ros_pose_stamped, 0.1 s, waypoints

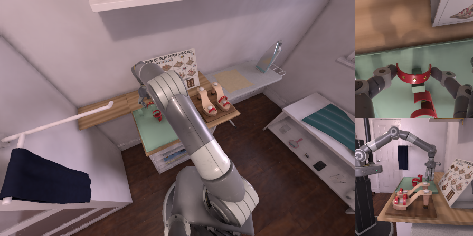R 582 449 61, 1 -2 -100, 40 -92 2, 60, tips 0 -43 176, 30 107 170, 0 40 178, -30 108 169. Camera 11 168 756, 56 9 -82, 15 -99 0
pose: {position: {x: 0.5822, y: 0.4492, z: 0.0606}, orientation: {x: 0.979, y: 0.204, z: 0.003, w: 0.012}}
gripper: {position: 0.0599}
thumb: {thumb_x: 0.0000, thumb_y: -0.0427, thumb_z: 0.1759}
index: {index_x: 0.0303, index_y: 0.1073, index_z: 0.1698}
middle: {middle_x: 0.0000, middle_y: 0.0405, middle_z: 0.1781}
ring: {ring_x: -0.0303, ring_y: 0.1080, ring_z: 0.1688}

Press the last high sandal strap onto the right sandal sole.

pose: {position: {x: 0.5826, y: 0.4490, z: 0.0656}, orientation: {x: 0.978, y: 0.209, z: 0.003, w: 0.012}}
gripper: {position: 0.0449}
thumb: {thumb_x: 0.0000, thumb_y: -0.0263, thumb_z: 0.1729}
index: {index_x: 0.0303, index_y: 0.0982, index_z: 0.1752}
middle: {middle_x: 0.0000, middle_y: 0.0166, middle_z: 0.1722}
ring: {ring_x: -0.0303, ring_y: 0.0978, ring_z: 0.1743}
